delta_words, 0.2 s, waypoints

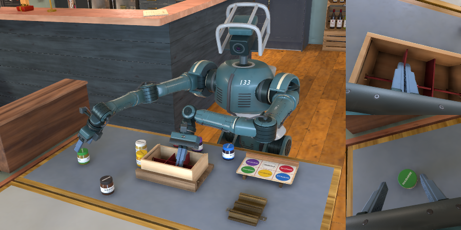R -422 745 1441, -53 81 25, 44 1 90, 69. L -16 777 1299, -27 80 -54, -89 0 45, 2. Base. Camera 840, -2 40 92, 100 5 0

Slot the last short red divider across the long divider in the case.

R right 0 L down 16 tipaway 0 close 2 B500500500
